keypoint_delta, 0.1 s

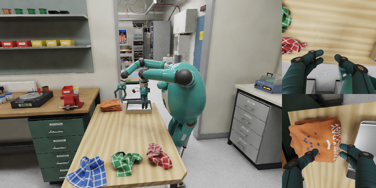R -227 550 1536, -26 96 -3, 96 26 13, 54, tips 0 -36 145, 12 35 147, -12 35 146. L 14 448 1063, 0 100 0, -10 0 99, 28, tips 0 23 146, 12 -22 147, -12 -22 147. Base. Camera 668, -1 32 95, 100 2 0

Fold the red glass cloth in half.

R494483502494498500508502502t500497500i500503500m500503500 L500500500500500504501500495t500500500i500500500m500500500 B500500500
